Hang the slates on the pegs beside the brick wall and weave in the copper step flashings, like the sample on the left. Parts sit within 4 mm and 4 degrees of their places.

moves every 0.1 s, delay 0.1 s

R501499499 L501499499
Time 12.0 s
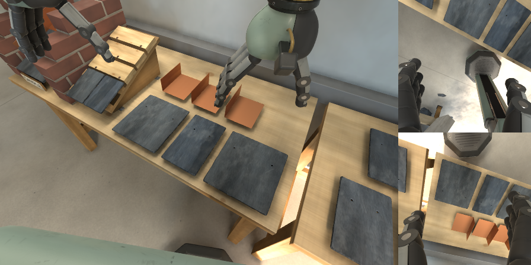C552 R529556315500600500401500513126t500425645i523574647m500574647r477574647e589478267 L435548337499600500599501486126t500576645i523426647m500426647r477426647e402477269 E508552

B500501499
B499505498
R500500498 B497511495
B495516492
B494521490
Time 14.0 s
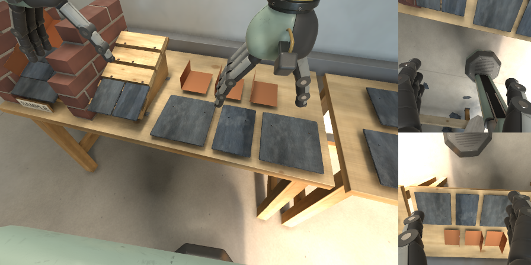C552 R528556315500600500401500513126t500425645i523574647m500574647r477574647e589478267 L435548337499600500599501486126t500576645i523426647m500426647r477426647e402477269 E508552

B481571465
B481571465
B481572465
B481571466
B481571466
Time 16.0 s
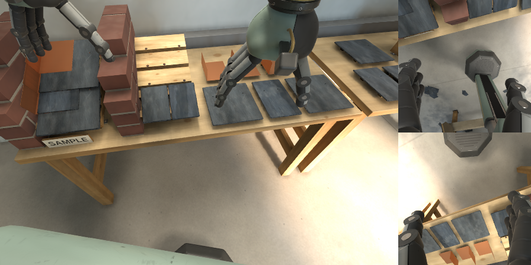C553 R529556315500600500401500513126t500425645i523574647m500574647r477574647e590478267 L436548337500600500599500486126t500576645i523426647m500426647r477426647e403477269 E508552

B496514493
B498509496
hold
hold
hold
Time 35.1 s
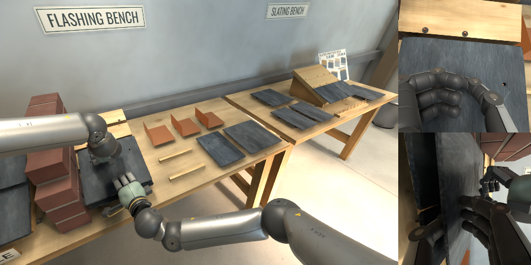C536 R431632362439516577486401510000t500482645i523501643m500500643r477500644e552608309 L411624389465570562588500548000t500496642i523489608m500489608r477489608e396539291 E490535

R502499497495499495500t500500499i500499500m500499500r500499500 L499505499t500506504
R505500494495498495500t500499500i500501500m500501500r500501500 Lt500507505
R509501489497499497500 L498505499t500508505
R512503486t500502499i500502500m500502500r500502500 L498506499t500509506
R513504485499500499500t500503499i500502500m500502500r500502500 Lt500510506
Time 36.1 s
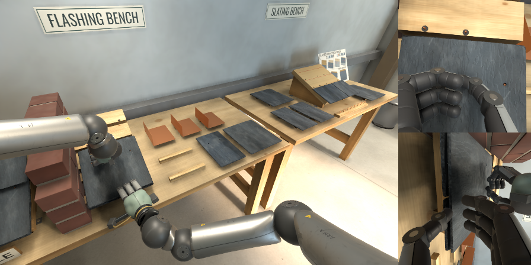C535 R438635354439524575480403515012t500475646i523505644m500505643r477505644e560609309 L411626389465570562588501548000t500500645i523489608m500489608r477489608e396540292 E490535

R508506490t500503500i500508502m500508502r500508502 L499505501t500508504
R506504493t500502500i500509502m500509502r500509502
R503502497t500502501i500507502m500508502r500508502
Rt500503500i500504501
R500500500i500503501
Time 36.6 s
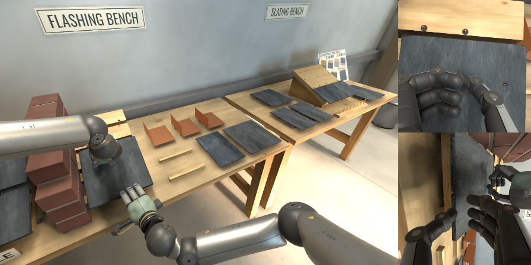C535 R441637350439524575480403515016t500480645i523514646m500514646r477514646e561610309 L410626390465570562588501548000t500500645i523489608m500489608r477489608e396540292 E490535

hold
R504488500t500501500i500503501m500502501r500502500 L501496493
R511467501500500499500t500499500e514486510 L506481482
R519456503500502496500e516479514 L512466473t500504501e493476489
R526460505501506490500m500501500 L515459468t500496498e495472488
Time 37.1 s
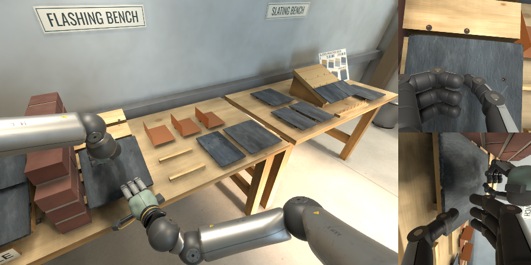C536 R446626350441526576477404516017t500481645i523517647m500516647r477516646e567605311 L413619382465570562588500548000t500507649i523489608m500489608r477489608e394534288 E490535

R528468507501509486500 L515459467t500494497
R527475509501510485500 L514460469t500494497
R526481511501510484500 L513462470
R526483512501510483500t500501500 L514462471499499499500e504470488
R528483513501509483500 L513460469499500500500e505464483
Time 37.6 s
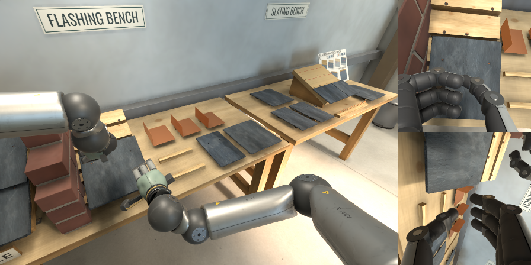C536 R461614357464538585454413520018t500481645i523517647m500517647r477517646e568592318 L420599366466570562587500548000t500501646i523489608m500489608r477489608e392520281 E490535

R529484515501507483500 L510459468500502500500e503462477
R530489520500504482500 L502460469500505500500e492468468
R529495526500501482500 L493460472501510501500e476481458
R528503531500498482500 L483464476501514501500e462498451
R526507535499494482500 L476469481502516500500e455515449
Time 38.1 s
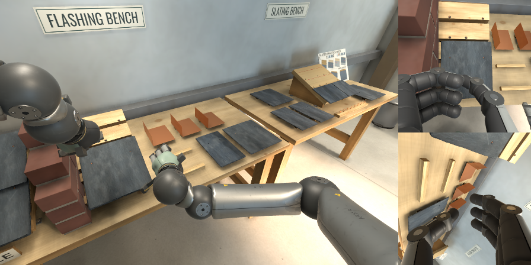C536 R477609370483546587429433522018t500482645i523517647m500517647r477517646e573600314 L419578352474569568593500536000t500500645i523489608m500489608r477489608e382507261 E490535

R525510536498491483500 L473472485502516501500e454526450
R526511537499491484500 L473474486503516501500
R528510538499491484500 L480480489502513501500
R528510538499491484500 L491490494501507501500
R528512538498491485500 L500497499
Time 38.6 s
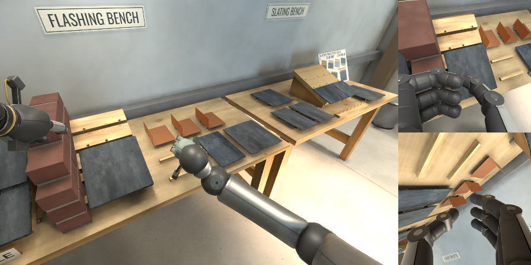C535 R491616391485555582409460510018t500482645i523517647m500517647r477517646e570620298 L408567346491567574599500512000t500500645i523489608m500489608r477489608e366520239 E490535

R528511538498491485500
R527511537498490484500
R526510537498490484500
R525509536499491485500
R526509537499491484500
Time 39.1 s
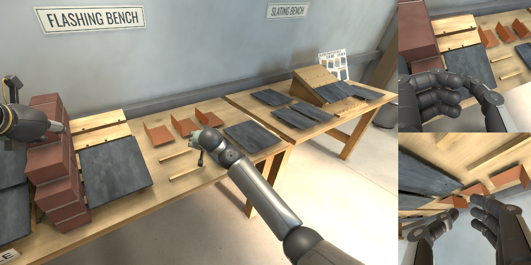C536 R505623411488562578401489494018t500482645i523517647m500517647r477517646e565619300 L408567346491567574599500512000t500500645i523489608m500489608r477489608e365520239 E490535

R521508528498493488500
R511503512499497495500
R503499501500499499500
hold
hold
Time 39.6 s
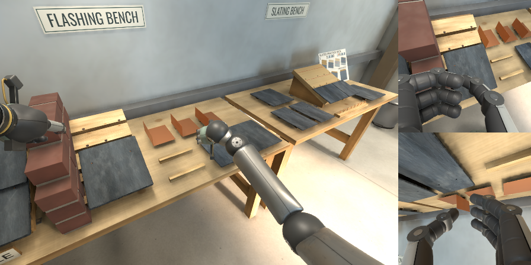C536 R510625419490564576401500487018t500482645i523517647m500517647r477517646e565615304 L408567346491567574599500512000t500500645i523489608m500489608r477489608e365520239 E490535

hold
hold
L502498499
hold
hold
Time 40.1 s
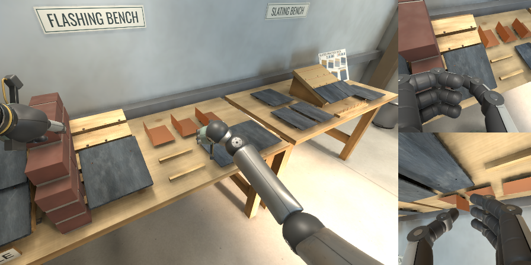C536 R510625419490564576401500488018t500482645i523517647m500517647r477517646e565615304 L409567346491567574599500512000t500500645i523489608m500489608r477489608e365519239 E490535

hold
hold
B502498504
B510494516
B520489532
B530484547
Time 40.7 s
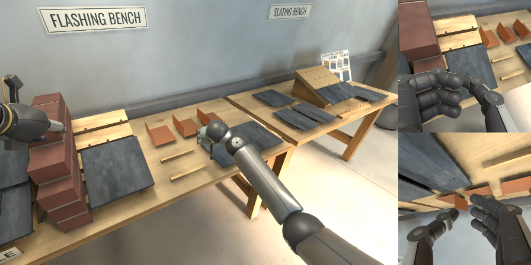C535 R510624419490564576401500487018t500482645i523517647m500517647r477517646e564615308 L409567346491566574599500512000t500500645i523489608m500489608r477489608e366519240 E490535

B537480558
B542478565
B543478568
B542479566
B537481558
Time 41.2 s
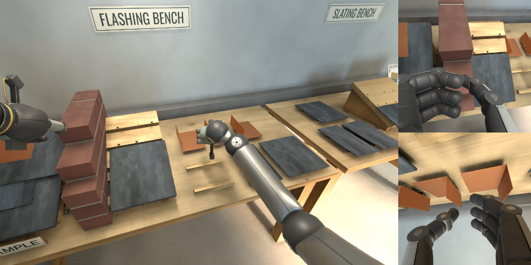C536 R510625419490564576401500488018t500482645i523517647m500517647r477517646e563615307 L408567346491567574599501512000t500500645i523489608m500489608r477489608e365519238 E490535

B530484548
R501498498 B520489533
B509495516
hold
hold
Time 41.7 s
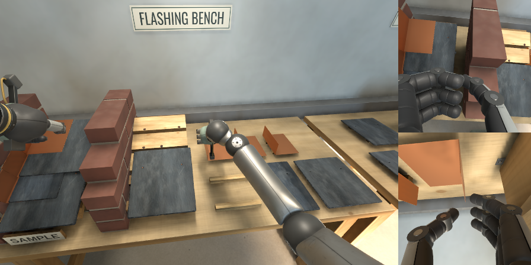C536 R510625418490565576401500488018t500482645i523517647m500517647r477517646e565615302 L409567345491567574599500512000t500500645i523489608m500489608r477489608e365519237 E490535

hold
hold
hold
hold
hold
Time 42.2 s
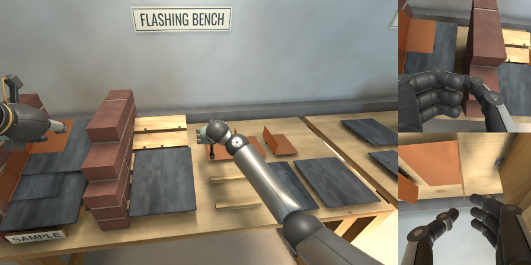C536 R510625419490564576401500488018t500482645i523517647m500517647r477517646e565615303 L409567346491567574599500512000t500500645i523489608m500489608r477489608e365519239 E490535

hold
hold
R500512510
R499525520
R499531524
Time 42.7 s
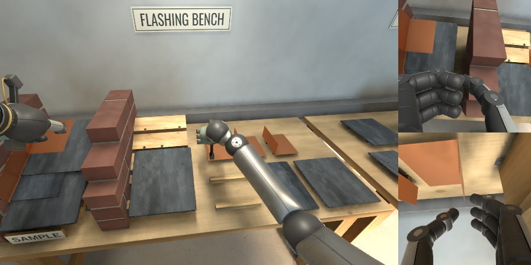C535 R510629422490564576401500488018t500482645i523517647m500517647r477517646e564613306 L409567346491567574599500512000t500500645i523489608m500489608r477489608e365519239 E490535

R498530524
R498529523
R498527521
R499516513
hold
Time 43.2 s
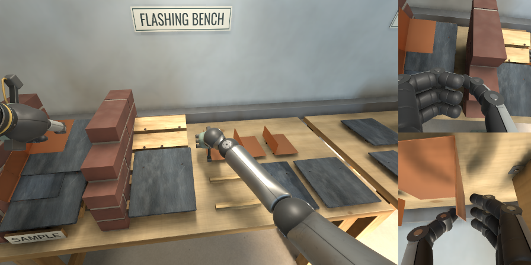C536 R508644435491565576401500488018t500482645i523517647m500517647r477517646e557606311 L409567346491567574599500512000t500500645i523489608m500489608r477489608e365519239 E490535

hold
R501499498
hold
hold
Rt500503500i500496500m500496500r500497500
Rt500505500i500494500m500495500r500495500
